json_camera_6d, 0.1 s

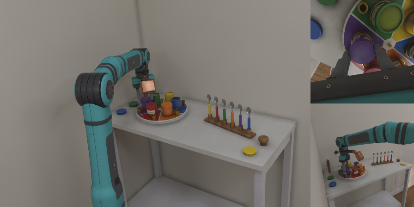R -50 -27 1838, 11 91 40, 97 -19 16, 53. Base. Camera 1690, -11 -90 -42
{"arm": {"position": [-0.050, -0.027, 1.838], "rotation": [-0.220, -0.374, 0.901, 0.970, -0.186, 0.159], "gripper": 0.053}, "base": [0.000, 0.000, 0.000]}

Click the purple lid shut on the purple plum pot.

{"arm": {"position": [-0.049, -0.018, 1.844], "rotation": [-0.222, -0.387, 0.895, 0.970, -0.186, 0.160], "gripper": 0.042}, "base": [0.000, 0.000, 0.000]}
